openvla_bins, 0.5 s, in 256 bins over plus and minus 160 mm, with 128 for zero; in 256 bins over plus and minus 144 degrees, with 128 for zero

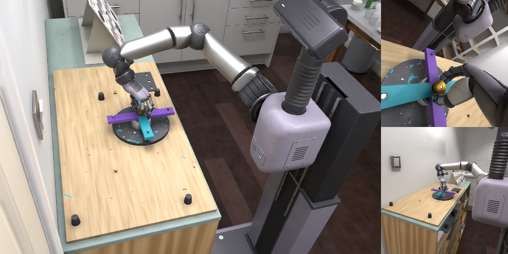R -168 -60 1250, -10 73 67, 88 39 -29, 35, tips 12 16 104, 20 63 105, 6 63 105, -8 34 55. Base. Camera 898, 9 -73 -67

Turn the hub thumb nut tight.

128 128 128 129 121 121 72 128 134 127 127 123 128 128 123 128 128 128 128 128 128 128
